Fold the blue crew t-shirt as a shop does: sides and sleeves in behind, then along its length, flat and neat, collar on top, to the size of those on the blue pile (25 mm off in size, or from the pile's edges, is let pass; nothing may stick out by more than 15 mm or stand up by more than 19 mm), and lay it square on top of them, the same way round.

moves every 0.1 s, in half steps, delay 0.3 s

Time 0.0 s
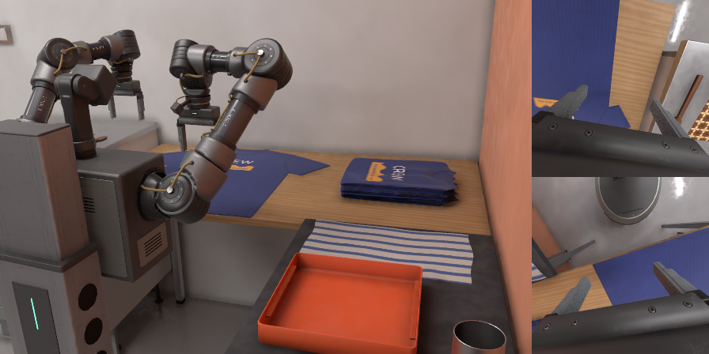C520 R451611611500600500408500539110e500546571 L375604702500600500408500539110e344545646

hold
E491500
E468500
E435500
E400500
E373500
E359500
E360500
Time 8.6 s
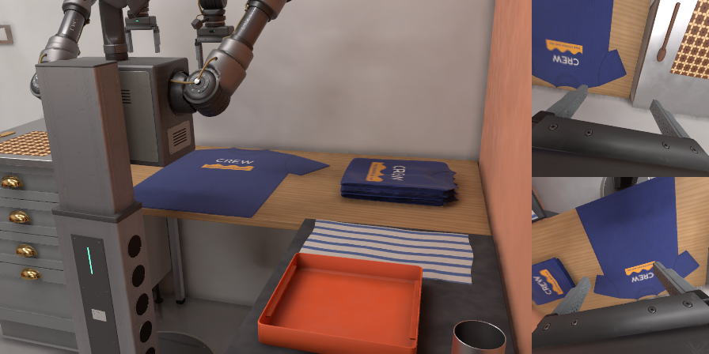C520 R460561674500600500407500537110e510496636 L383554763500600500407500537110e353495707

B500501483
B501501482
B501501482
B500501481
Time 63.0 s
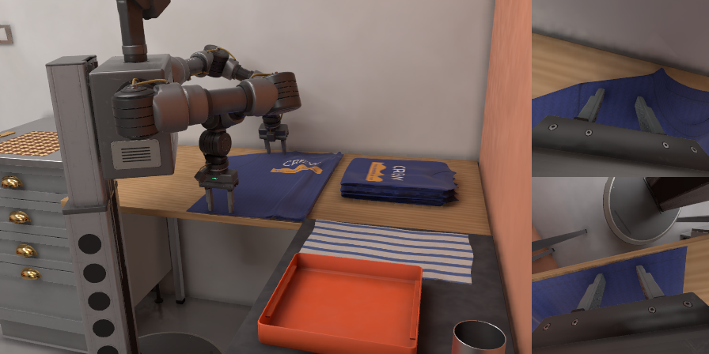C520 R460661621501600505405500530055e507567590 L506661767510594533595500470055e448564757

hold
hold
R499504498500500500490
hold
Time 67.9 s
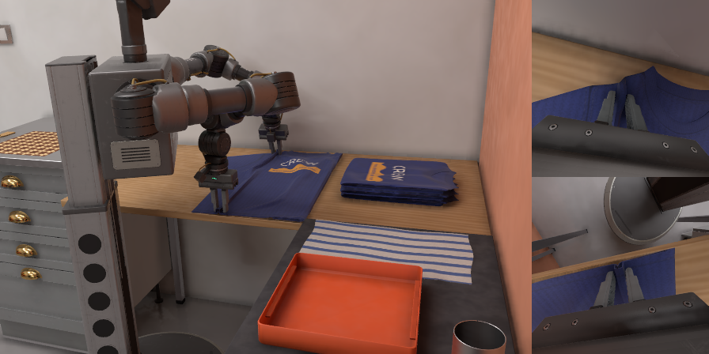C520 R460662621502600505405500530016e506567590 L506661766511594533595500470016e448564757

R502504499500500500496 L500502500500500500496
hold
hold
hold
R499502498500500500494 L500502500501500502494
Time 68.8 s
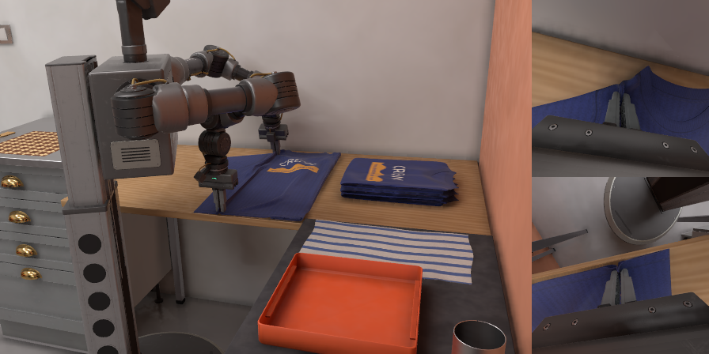C520 R460661621502600505405500530005e506567590 L506661766510594533595500470005e448564757

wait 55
R502498499 L501498502
R503494498 L503492501499500498500
R505488497 L504486499
R505482497 L506482498499500498500
R508478497 L509478499501500497500
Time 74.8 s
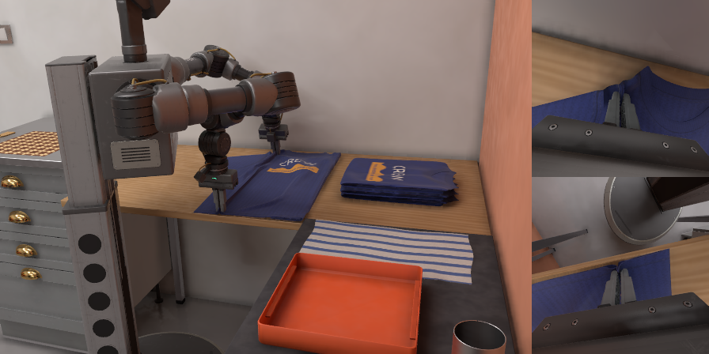C520 R460661621502600505405500530004e506567590 L506660766510594533595500470005e448564757

R512474497 L511474498501500497500
R515472494 L517472496501500497500
R517470493 L520470494499500496500
R523468492 L524468493
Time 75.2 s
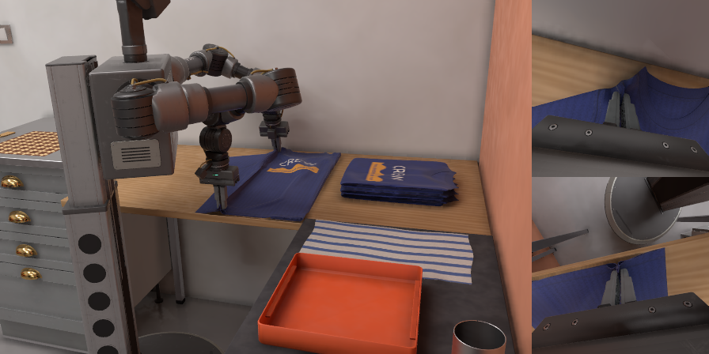C520 R461658621502600505405500530004e507564589 L507657766512594533595499470005e447563757

R528468491 L529466493499500496500
R531466489 L533466492499500496500e519478489
R533466488 L533466492499500496500
R534466489 L532464490
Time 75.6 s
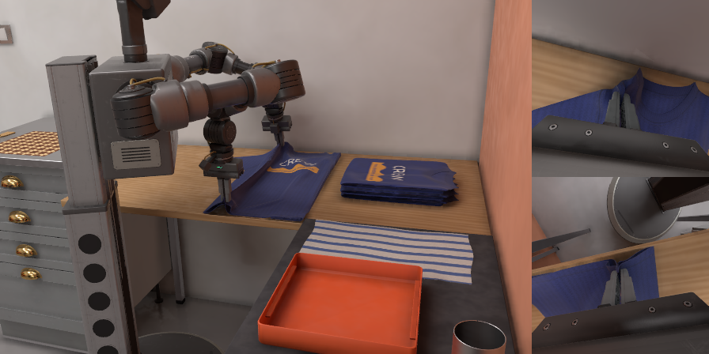C520 R465652620502600505405500530004e509558585 L511651765514594532595496470005e448560757

R531466489 L532464490499500496500
R532466490 L534466489499500496500
R531468489 L532468490499500496500
R534468489 L532466490
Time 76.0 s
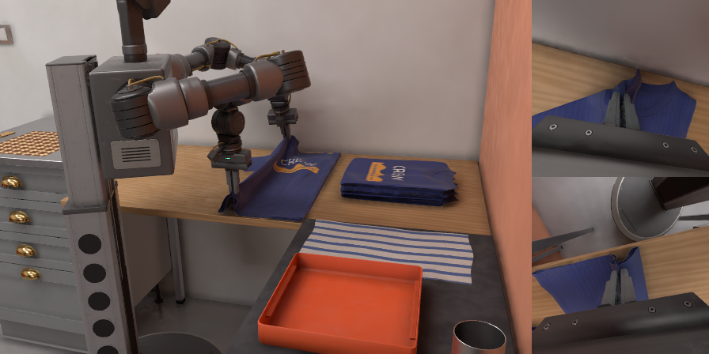C520 R473644617502600505405500530004e512550575 L519643763517593532595493470005e453556754

R534468489e504468463 L534466489502500496500
R533468488e503470464 L534468489501498494500
R533468488e503472462 L534468489
R534468489e501474463 L532468490499500496500
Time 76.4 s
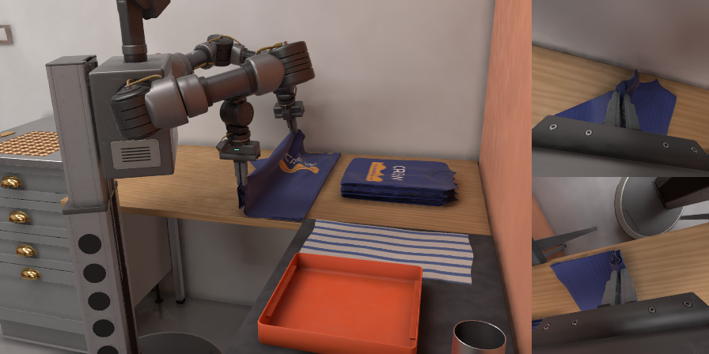C520 R479638615502600505405500530004e514546569 L525637762519593531595491470005e455553752

R534468489 L534468489
R534468489 L534468489499500496500
R534468489 L535468488
R534470489e493464468 L534468489499500496500
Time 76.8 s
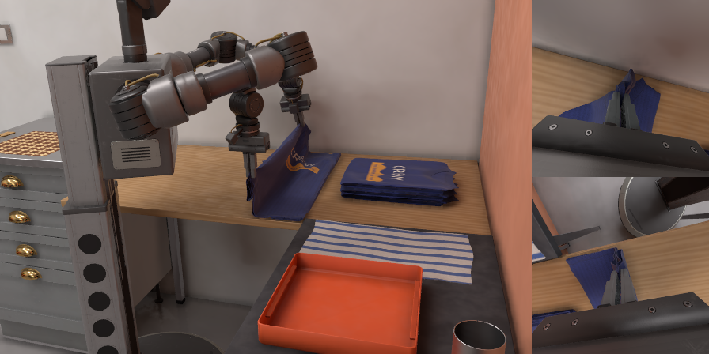C520 R486631613502600505405500530004e514540561 L532630759522592532595488470005e460550749

R533468488e486452473 L534468489
R533468488e488458472 L534468489499500496500
R534468489e493472471 L535466488501500494500
R535470488e494480473 L534468489501500494500
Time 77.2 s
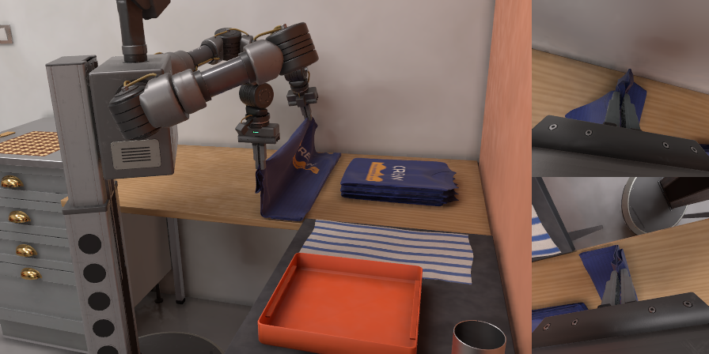C520 R493624611502600505405500530004e513534554 L539623757524592531594485470005e464548745

R535468488 L534468489
R533468488 L534468489499500496500
R531468489 L535468488
R534468489 L535468488499500496500
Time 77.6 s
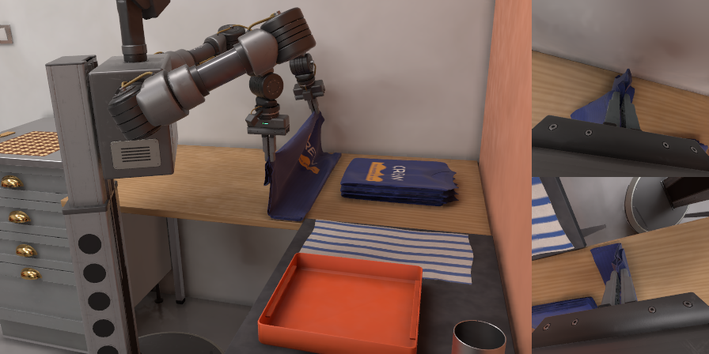C520 R500618609502600505405500530004e511527549 L546617755527591531594482470005e468545741

R535468488 L534468489499500496500
R535470488 L534468489501500494500
R534470489 L534468489501500494500
R529472490 L530470491
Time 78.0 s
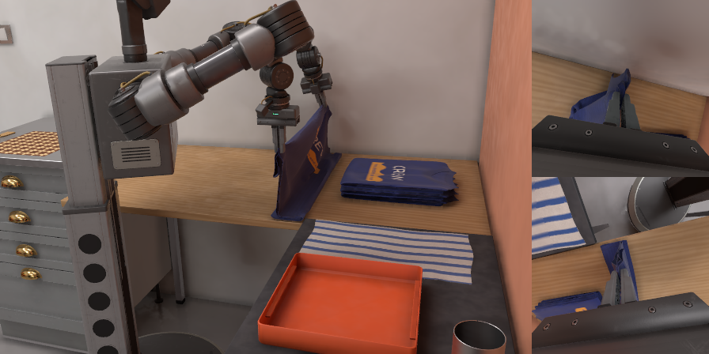C520 R507611606502600505405500530004e510524544 L553610752529591530593480470005e473542736

R528476491 L528474491501498497500
R523478492e488480493 L523478492499498496500
R522480493e487476495 L522482493
R517482493e486476497 L518484495
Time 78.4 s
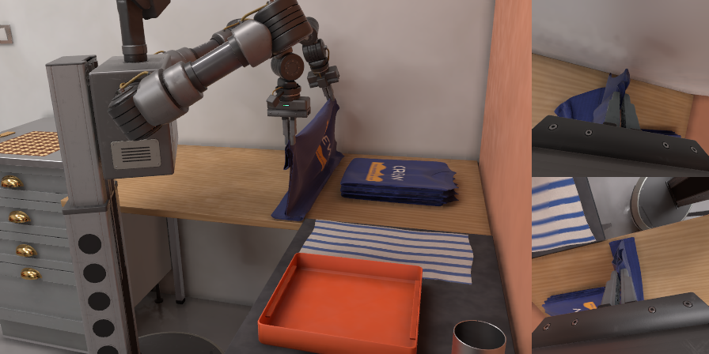C520 R515604604502600505405500530004e508520540 L561603750532590531593477470005e479539728

R515486494e489480498 L515486494501500497500
R511490495e492488498 L512488497
R509492496e494494499 L509490499
Re497496499 L504494499
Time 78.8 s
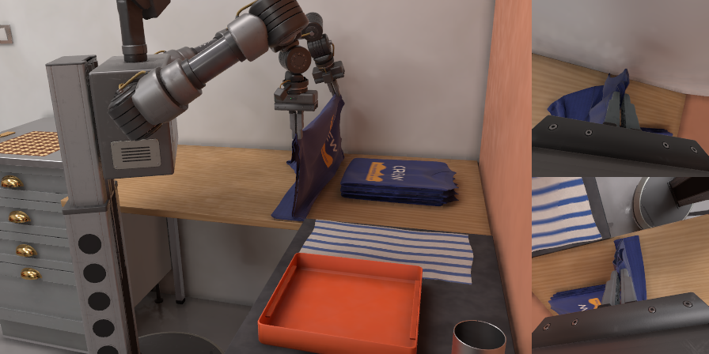C520 R519601603502600505405500530004e506517539 L565600749533589530592475471005e482538725

hold
hold
hold
L500500500
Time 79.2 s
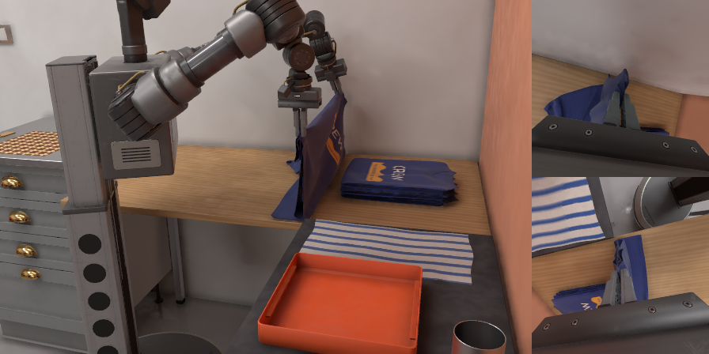C520 R521599602502600505405500530004e505515539 L567598748534589530592474471005e483538723

R500498500
hold
hold
hold
hold
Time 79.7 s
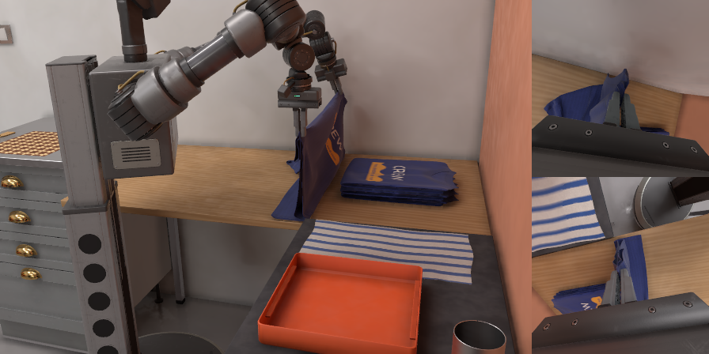C520 R521599602502600505405500530004e505515539 L567598748534589531592474471005e483538723

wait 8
R496502501 L498502501
R493504500 L494504502
R489508502 L489506502
R488508503 L486508505499500498500
R485510506 L485510506
R482512505 L483512507
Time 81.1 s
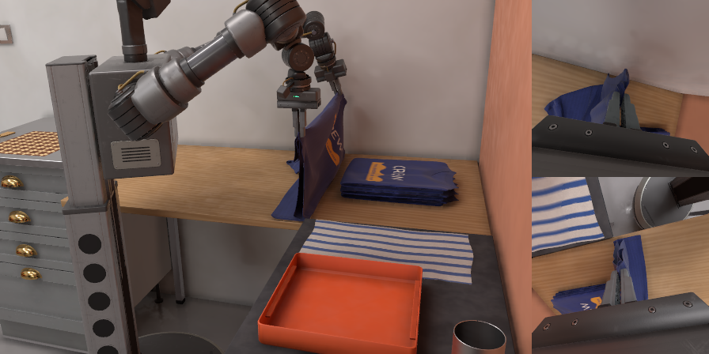C520 R520600602502600505405500530004e505515539 L566599748534589531592474471005e482538724

R480516506499500498500 L480514506
R479518505 L480518506
R477520506 L477522506499500498500
R474524508 L474524508
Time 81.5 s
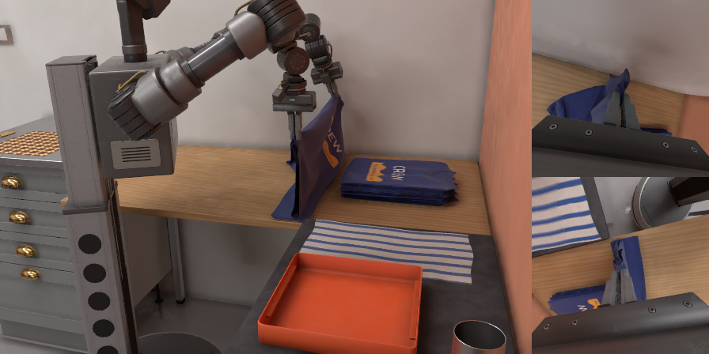C520 R516603603502600505405501530004e506516541 L562602750535589530592474471005e478539730

R472526509501500497500 L472526509499502498500
R472526509 L472526509
R474528508499500498500 L472528509499500498500
R474530508499500498500 L474528508e472508526
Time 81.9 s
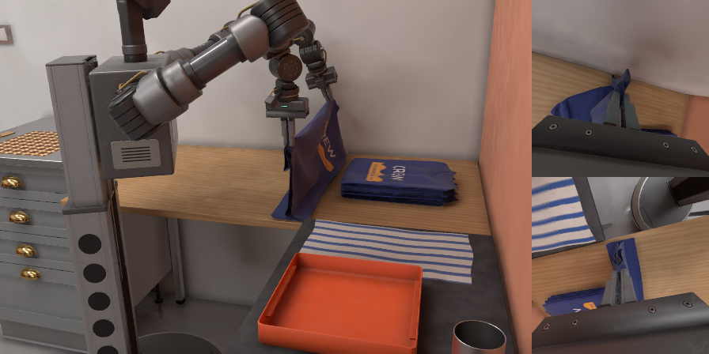C520 R512607605503600504405501530004e507518542 L558606751536589530592473471005e474541735

R475530505 L476530507497500499500
R476530507499500498500 L476530507497500499500
R477532506499500498500 L476530507499500498500
R476532507 L476532507499500498500
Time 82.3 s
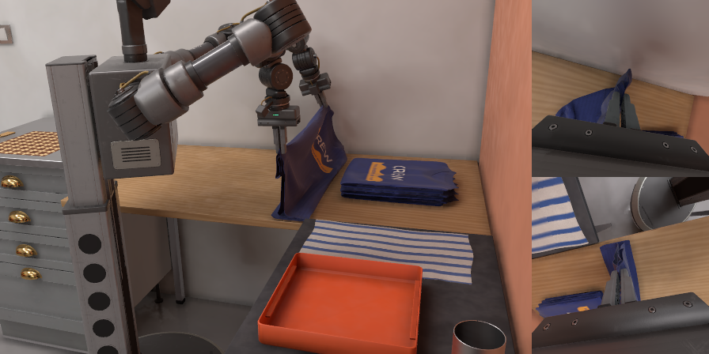C520 R506613607505600504405503530004e508521546 L553612753537588529591472471005e468544741

R476530507499500498500 L477532508499500498500
R477532506e502512528 L478532507
R477532506501500497500 L477532506499500498500
R478532507501500497500 L476532507499500498500
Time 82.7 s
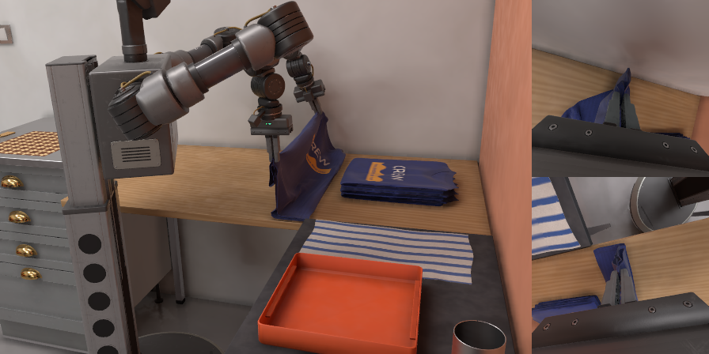C520 R502620608506600504405504530004e510525550 L548619754537589528591471471005e464547745

R477532506 L478532507498502497500
R477532506499500498500 L478532507
R476532507 L477532506
R476532507499500498500 L476532507499500498500
